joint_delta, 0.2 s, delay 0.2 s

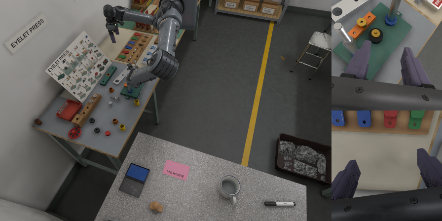R joints 18 -7 -7 92 -12 -111 21, 516 -138 935, 0 0 -100, 0 100 0, 94. L joints 51 97 -102 127 -19 15 -147, 259 297 944, 20 -68 -71, -96 -29 0, 51. Torso joints 512. Base. Camera -76 1171 1919, 10 -55 -83, -99 -12 -4

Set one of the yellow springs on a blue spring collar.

L464482486360526612443500 B500500500
